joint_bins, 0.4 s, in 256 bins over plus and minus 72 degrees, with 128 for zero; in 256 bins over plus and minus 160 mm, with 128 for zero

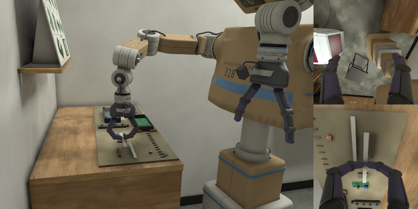R joints 95 15 -110 69 -74 10 156, 464 -197 47, -1 0 -100, 98 -19 -1, 4, tips 0 -12 130, 0 9 131. L joints 139 40 -112 136 -71 33 -86, 279 255 232, 0 0 -100, 0 -100 0, 126, tips 0 75 146, 0 -74 147. Torso joints 502. Base. Camera 740 641 413, -43 -87 -25, -90 43 4

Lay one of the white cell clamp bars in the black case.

136 168 123 179 129 121 136 0 128 128 128 128 128 128 128 128 128 128 128 128 128 255 128 128 128 128 128 128 129 128 128 128
